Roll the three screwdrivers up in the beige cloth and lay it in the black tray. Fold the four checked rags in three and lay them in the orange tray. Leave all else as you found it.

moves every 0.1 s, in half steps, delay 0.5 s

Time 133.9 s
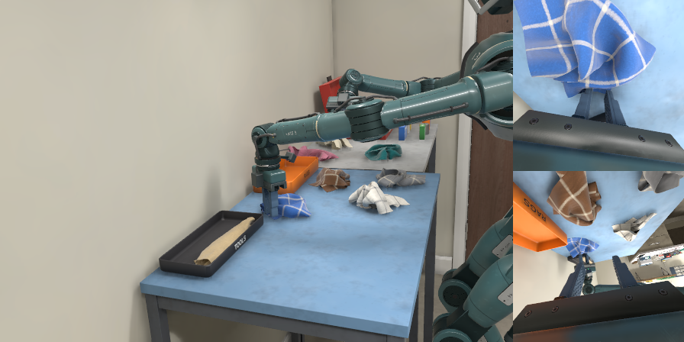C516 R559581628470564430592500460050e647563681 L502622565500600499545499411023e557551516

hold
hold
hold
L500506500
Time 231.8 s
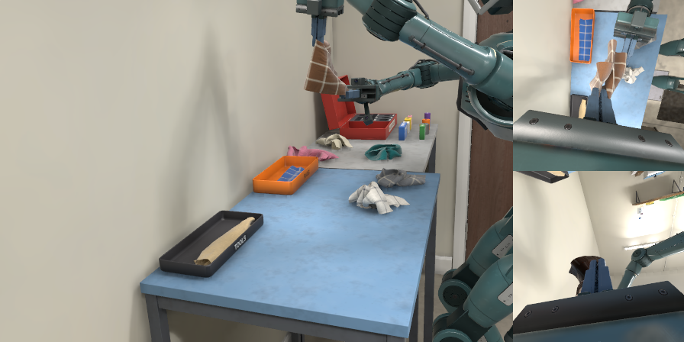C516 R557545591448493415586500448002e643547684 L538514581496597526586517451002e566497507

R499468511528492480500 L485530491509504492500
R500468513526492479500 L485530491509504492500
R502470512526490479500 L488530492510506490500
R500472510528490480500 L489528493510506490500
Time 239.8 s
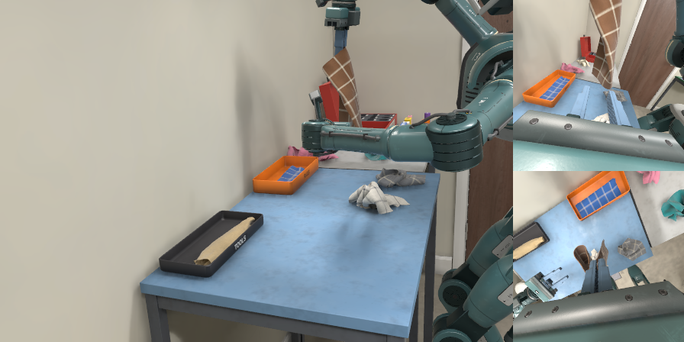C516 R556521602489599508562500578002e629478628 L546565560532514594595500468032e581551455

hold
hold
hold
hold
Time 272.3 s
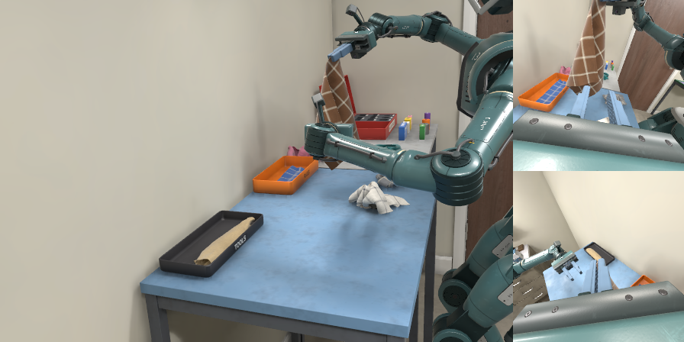C516 R550521602422534447443499582002e648507681 L547565563530510595595500470032e584568459

R497500503500528500500 L495504509494486502500
R497500503500528500500 L495504509494486502500e501480489
R498498501500526503500 L493502511494484499500
R498498501500526503500 L493502513494484499500
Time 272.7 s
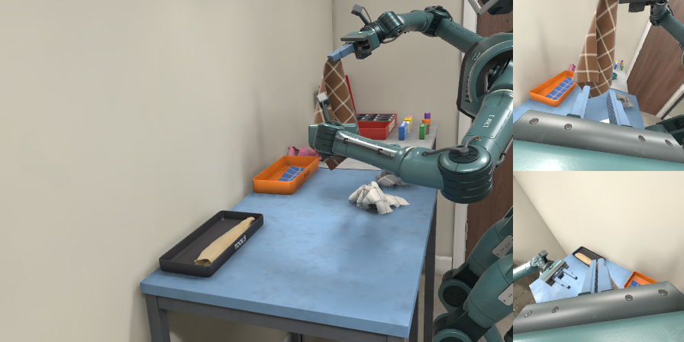C516 R549521602414535463461500592002e647503678 L546566564519513597598500481032e586566455

R497498500500528500500 L492500519494486499500
R496500501502528499500 L489500522494486499500
R496500501502526499500 L487500526496486501500
R498502501500526500500 L487500529496486501500
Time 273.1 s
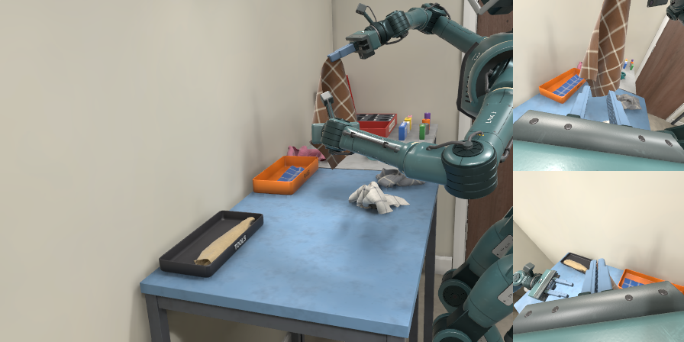C516 R549521603408535481480500598002e642501674 L545567566509517598600500491032e587563453

R497500500500528500500 L489500527496486498500
R497500500501528502500 L488500523494484499500
R500500500501526502500 L486500521494484499500
R500500503500526500500 L488500517494486499500
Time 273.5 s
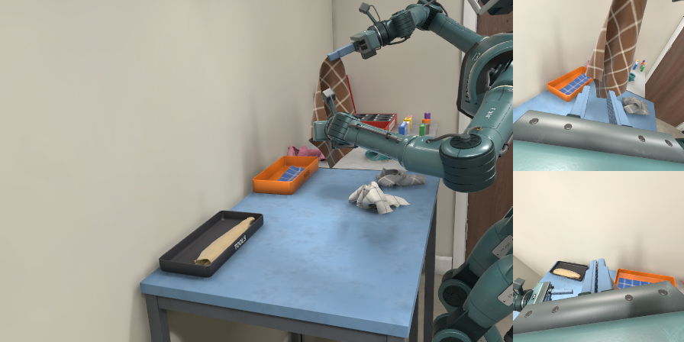C516 R548521603406534499499500600002e637497668 L544567570498522598600499502032e586560453

R501500504500526500500 L493500513494486499500e487478506
R501500502500516500500 L495500507e491482502
L498498501500496500500
hold
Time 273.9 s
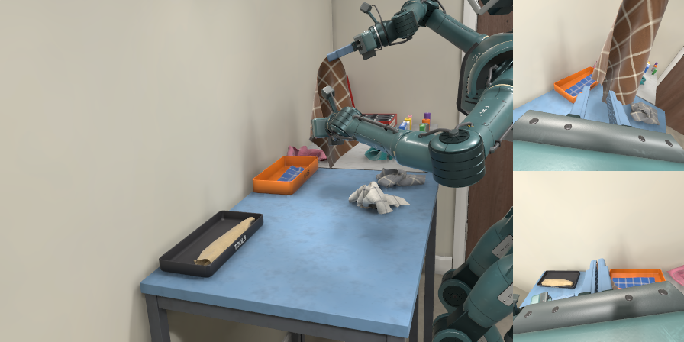C516 R548521603408534518519500598002e631494660 L541568576488525596599499513032e582558456

hold
hold
hold
hold
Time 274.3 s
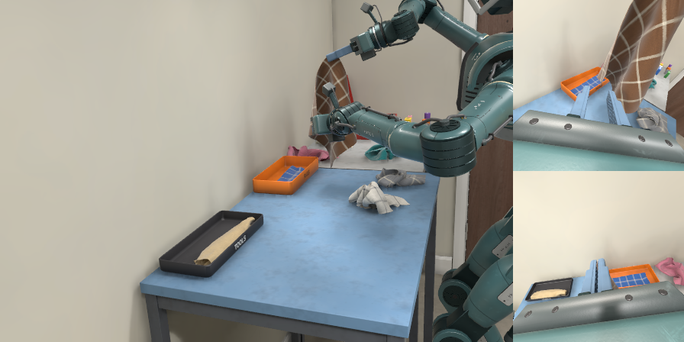C516 R548521603412534533535500594002e627491653 L539567578480528594598500521032e579554457

hold
hold
hold
hold
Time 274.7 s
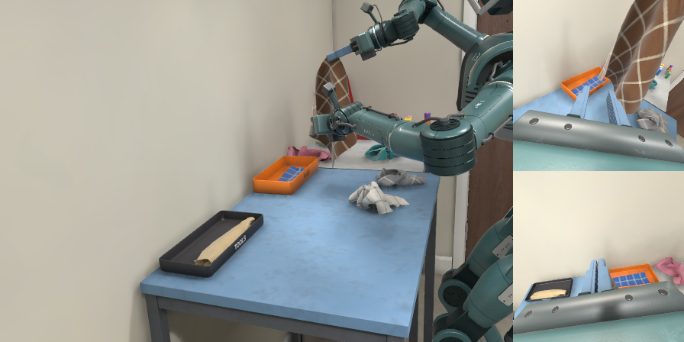C516 R548521603412534533535500594002e627492653 L539567578479528594598500522032e579554457

hold
hold
hold
hold
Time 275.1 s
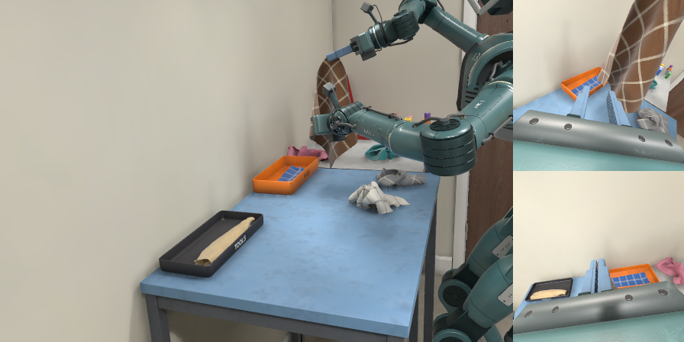C516 R548521603412534533535500594002e627492653 L539567578479528594598500522032e579554457

hold
hold
hold
hold
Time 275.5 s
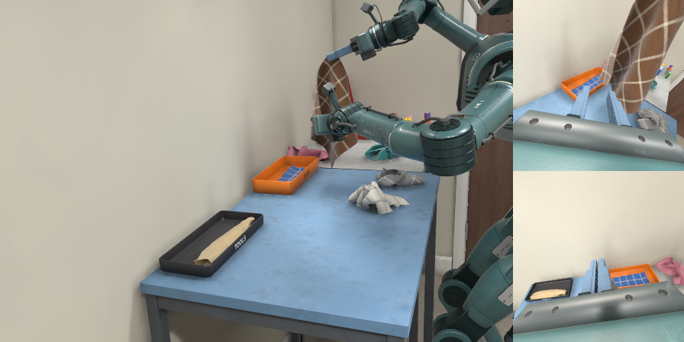C516 R548521603412534533535500594002e627492653 L539567578479528594598500522032e579554457

hold
hold
hold
hold
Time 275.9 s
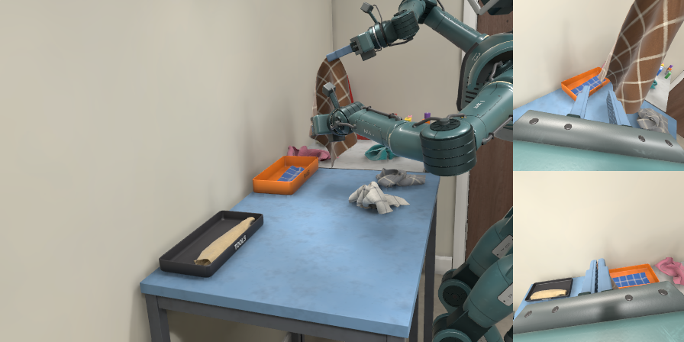C516 R548521603412534533535500594002e627492653 L539567578479528594598500522032e579554457

hold
hold
hold
hold
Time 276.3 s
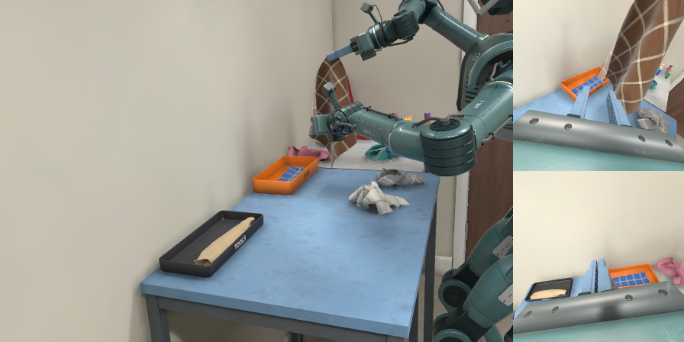C516 R548521603412534533535500594002e627492653 L539567578479528594598500522032e579554457

hold
hold
hold
hold
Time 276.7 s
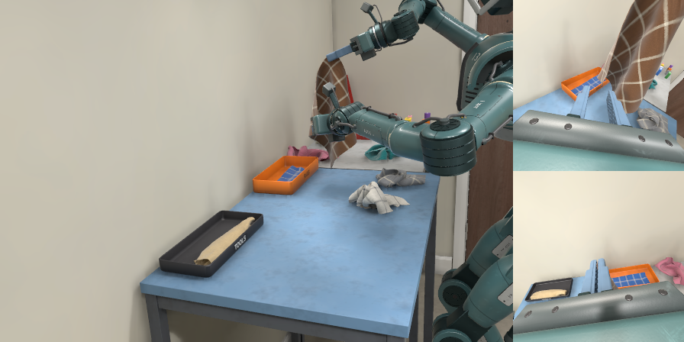C516 R548521603412534533535500594002e627492653 L539567578479528594598500522032e579554457

hold
hold
hold
hold
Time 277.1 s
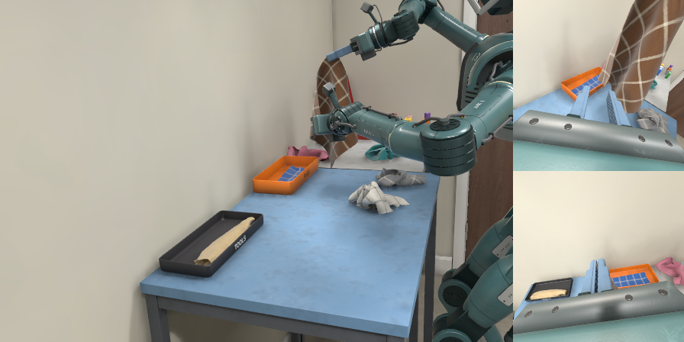C516 R548521603412534533535500594002e627492653 L539567578479528594598500522032e579554457

hold
hold
hold
hold
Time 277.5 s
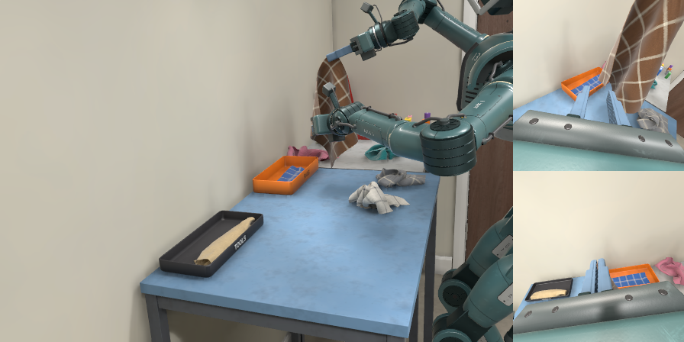C516 R548521603412534533535500594002e627492653 L539567578479528594598500522032e579554457

hold
hold
hold
L504506515503504500500
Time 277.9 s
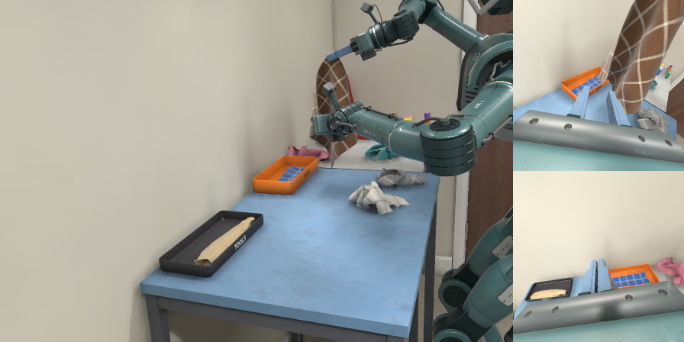C516 R548521603412534533535500594002e627492653 L539567578479528594598500522032e579554457

L506510529506506501500
L506514539504504502500
L504512540504504502500
L498510542
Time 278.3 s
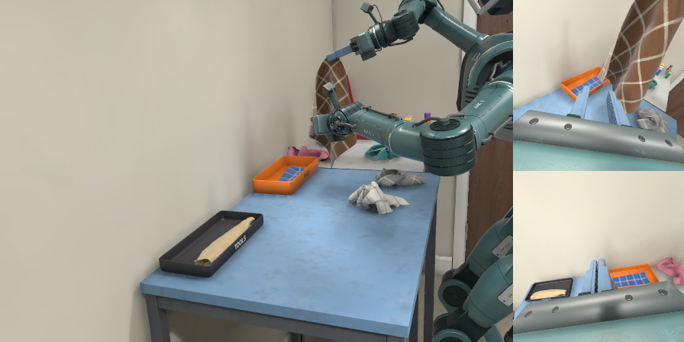C516 R548521603412534533535500594002e627492653 L539567578479528594598500522032e579554457

L494512543
L492510540
L494508531
L495504517
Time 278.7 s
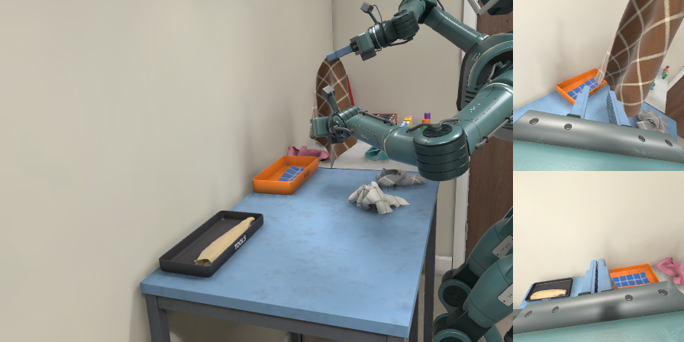C516 R548521603412534533535500594002e627492653 L540569584481525595598500519032e576557461

hold
hold
L500500500500500500468
hold
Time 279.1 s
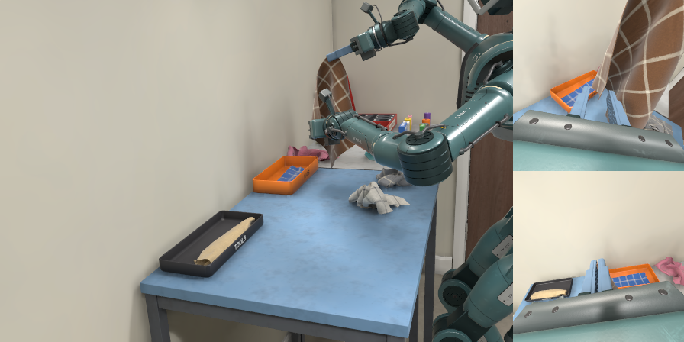C516 R548521603412534533535500594002e627492653 L540571592483524596598500518032e572562469

hold
hold
hold
hold
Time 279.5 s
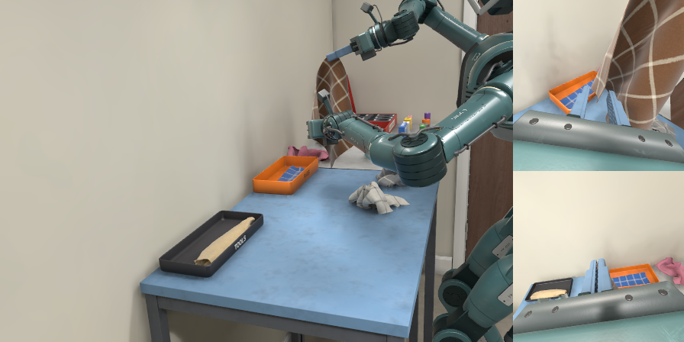C516 R548521603412534533535500594002e627492653 L539572595483524595598500518032e571563471

hold
hold
hold
hold
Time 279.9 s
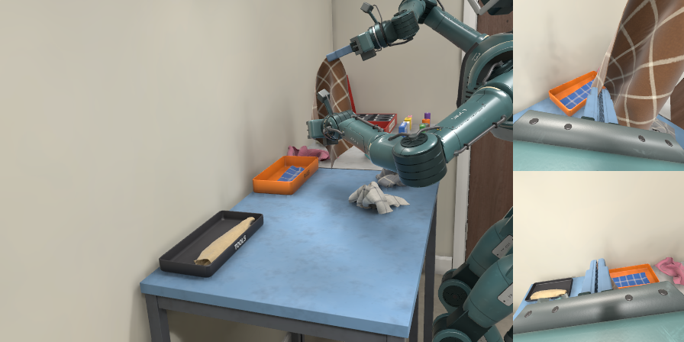C516 R548521603412534533535500594002e627492653 L539572595483524596598500518002e571563471

hold
R501504504500486500500 L498490491487508500500
R505510509500472500500 L495478481473516501500
R508512516498466501500 L495466475467520501500
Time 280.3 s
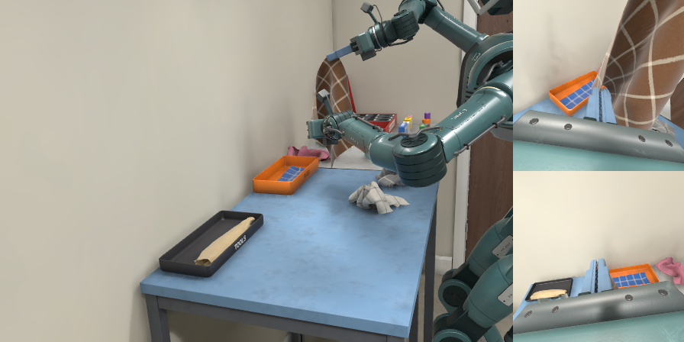C516 R548521603412534533535500594002e627492653 L539572595483524596598500518002e571563471

R510514515498466501500e543526566 L496462473469522500500
R511516514500466503500 L493458469469522500500
R513518516500466503500 L490454469467522501500
R514518517500466500500 L492458471467522501500
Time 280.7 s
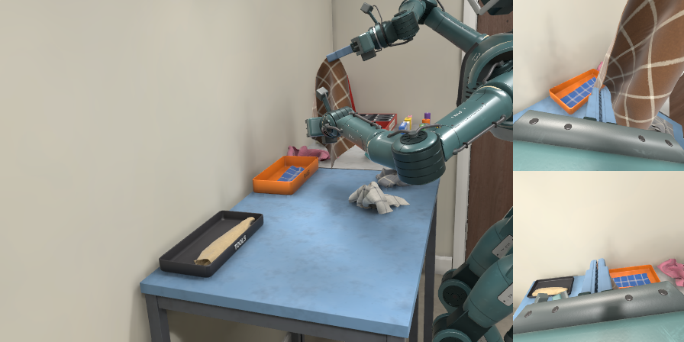C516 R548522603410534527528500596002e628492655 L538571593486530594599501514002e571561471

R514518517500466500500 L494456471469522500500
R513518516498466501500 L497458474469520500500
R511518514498466501500e553532540 L499462483468522502500
R511518514500470503500e548526531 L501466489469524507500
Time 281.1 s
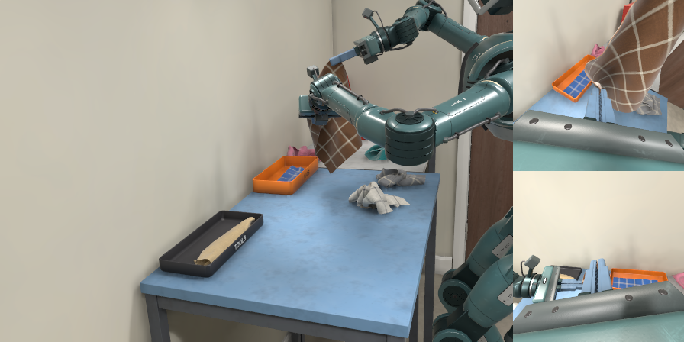C516 R550525607405532503504500600002e637498669 L537562587500551586600503498002e567552473

R511518514498476504500e539528525 L505468493472524510500
R511520514495478504500e536526522 L507468497476526512500
R511522514495480504500 L507470499477526513500
R510522515498480504500 L507470499476526515500
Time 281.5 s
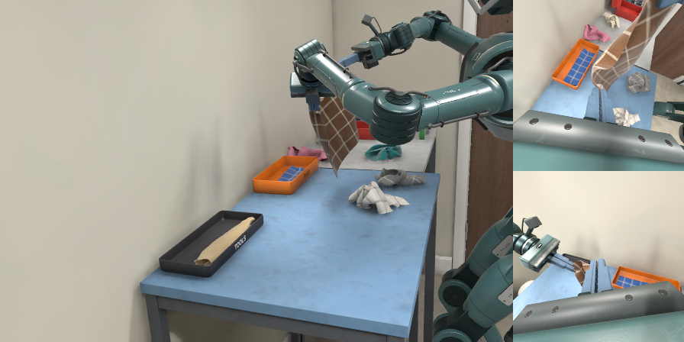C516 R553529611407531480479500598002e647507681 L536553582512570571598501482002e562544480

R510524515498480504500 L508470501476526515500
R511522514497480503500 L510472502477526513500
R510524512497480503500 L513474503477526513500e501454546
R508522509498480504500 L513474503476528515500e507442541
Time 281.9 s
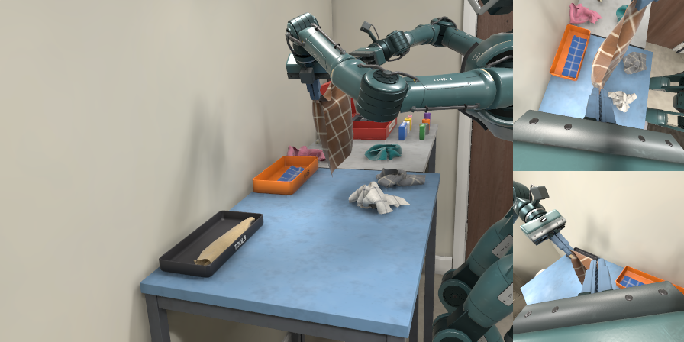C516 R556533614411528463462501592002e656513686 L537546581518583553593503463002e558534490

R508522506498480504500 L513474503476528515500e513434536
R508520504498480504500 L510478502477526513500e516434533
R505520503498482504500 L507480502477526513500e521438532
R504520499497484503500 L507482502484528515500e519448523
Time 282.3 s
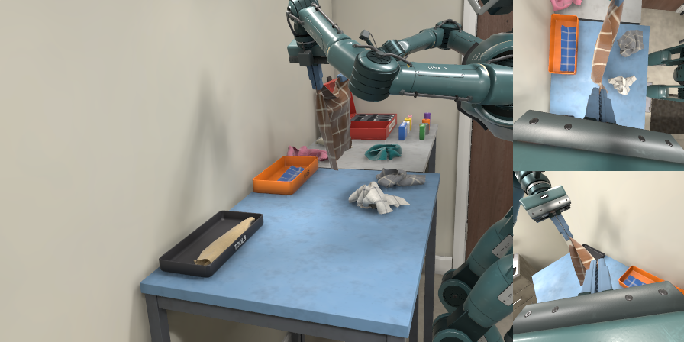C516 R558538617417525450449501586002e663516689 L538540581518592534584504445002e556526501

R503518497497488503500 L508482506491530518500e519458510
R503516495497490503500 L508484506495532519500e520458502
R505518496497490503500 L509484505495532519500e518464500
R505518496497490503500 L509486505495532519500e511476501
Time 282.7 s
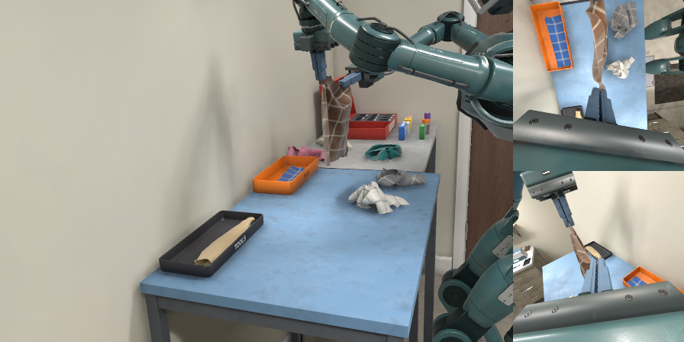C516 R559542618424522438437500578002e664509687 L541535581512598514571501429002e559513509

R503516497497492503500 L508488506495530519500
R503510497 L504490505497520513500
hold
hold
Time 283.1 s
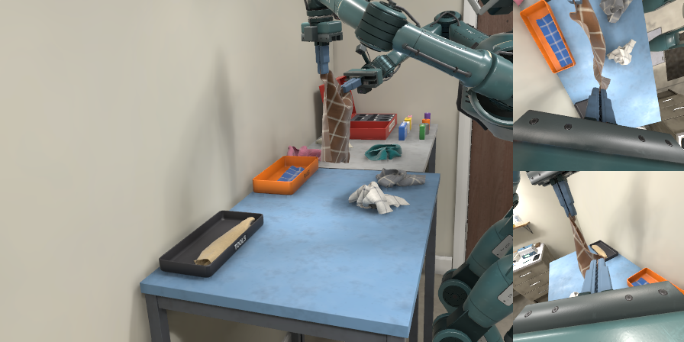C516 R560546618430519432430500572002e662508686 L542531582501600505553504415002e563502512

hold
hold
hold
R500506497498494501500 L503496503498514507500
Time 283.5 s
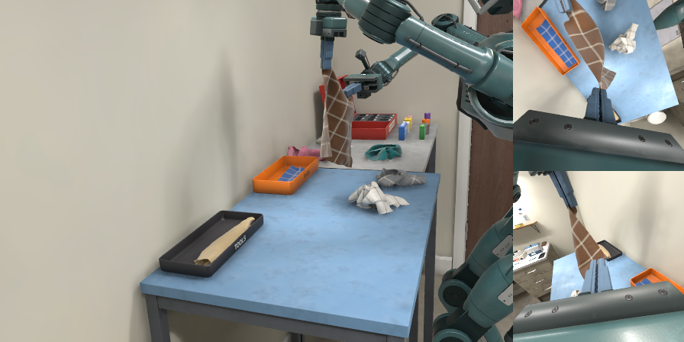C516 R561549617432517428427501569002e660510686 L544529583491600503536506407002e565499512

R503514495495490504500 L507490505497528515500
R505518496495490504500 L509486508497534518500
R506516498497490503500 L508486509497532518500
R506516495497490503500 L506488508495532519500
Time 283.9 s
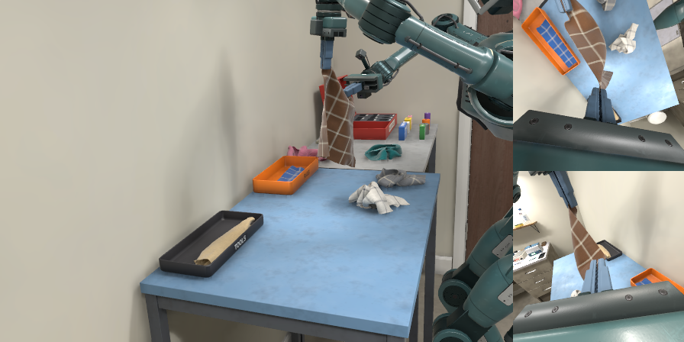C516 R561549617432517428427501569002e661510686 L544529583491600504536507407002e565499512

R506514495497492503500 L506490508496532521500e509486492
R506514495497492503500 L506490508496532521500
R506514495497490503500 L505490506495532519500
R505516496497490503500 L502494506495532519500
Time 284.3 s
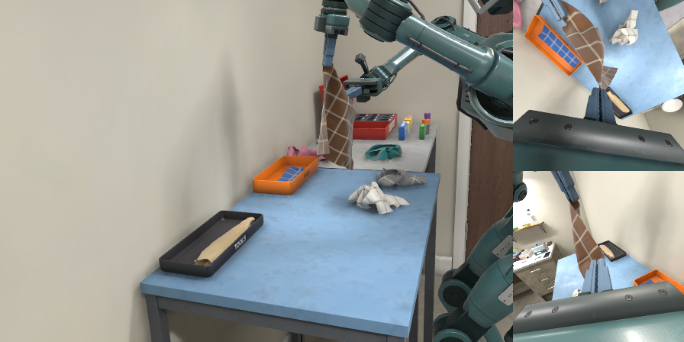C516 R562551617436514424423501564002e659512687 L545527585482598504517507402002e566498512

R503516497497492503500 L499496506497532518500
R503516495497492503500 L499496508501532520500
R502516493498492501500 L499496508508530522500
R501516489498494501500 L496496508512528521500
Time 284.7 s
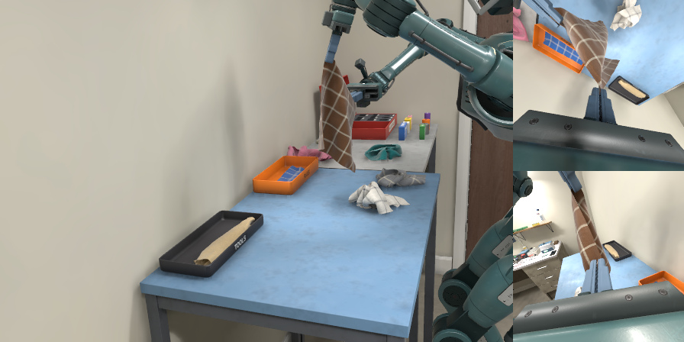C516 R563555616441511420419501559002e657514687 L546524586468595507493505400002e567495511

R500518484498494501500 L496494508514528520500
R498518481498494501500 L498494510514528520500
R496518480500494500500 L499494508514528520500
R494518477500492500500 L499494508515530521500e499516457
